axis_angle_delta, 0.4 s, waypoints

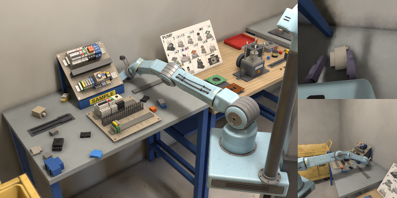R 744 -532 14, 77 -31 -56, -37 -93 0, 55. Base. Camera 208 1279 1089, 16 -82 -55, -98 -18 -3

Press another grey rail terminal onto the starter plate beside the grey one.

position: 0.0 0.0 0.0; gripper: 1.5
base: 0.0 0.0 0.0
